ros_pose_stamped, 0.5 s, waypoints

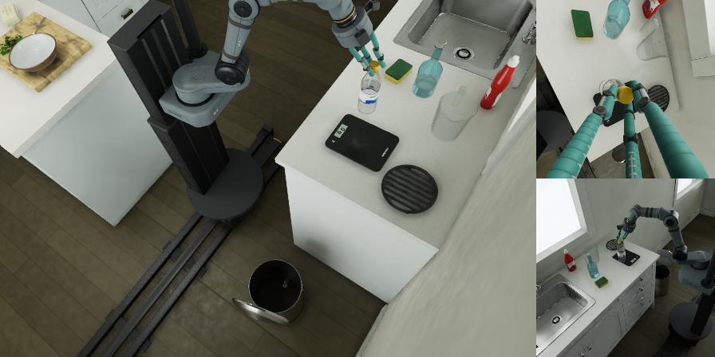R 634 250 1186, 45 19 -87, 80 35 49, 32. Base. Camera 885 -622 2110, -32 36 -88, 85 52 -10
pose: {position: {x: 0.6338, y: 0.2496, z: 1.1858}, orientation: {x: 0.530, y: 0.809, z: 0.210, w: 0.143}}
gripper: {position: 0.0317}
base: {forward: 0.0000, left: 0.0000, turn_left: 0.000}

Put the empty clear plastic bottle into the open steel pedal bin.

pose: {position: {x: 0.6345, y: 0.2449, z: 1.1868}, orientation: {x: 0.530, y: 0.809, z: 0.213, w: 0.140}}
gripper: {position: 0.0000}
base: {forward: -0.0084, left: -0.1183, turn_left: -0.217}
